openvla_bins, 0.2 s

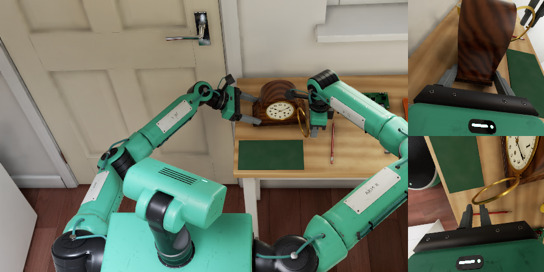R 343 -16 1778, 2 62 79, 10 -78 61, 16. L 177 -85 1919, 91 25 32, -1 81 -59, 80. Camera 1540, -11 -59 -80

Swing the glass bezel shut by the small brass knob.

126 131 131 128 128 128 37 128 128 128 128 128 128 167
